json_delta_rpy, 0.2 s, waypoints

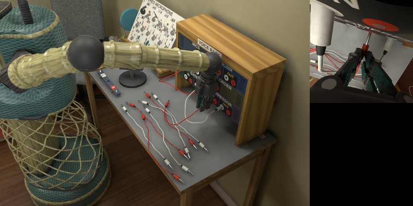R 868 -171 945, -5 7 -100, 63 -77 -9, 13. Camera 834 -1209 1827, -13 75 -65, 99 15 -3

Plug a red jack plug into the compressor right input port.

{"arm": {"position": {"x": 5.3, "y": 4.0, "z": 1.0}, "rotation": {"roll": 0.3, "pitch": -0.2, "yaw": -0.3}, "grip": 0.00}}
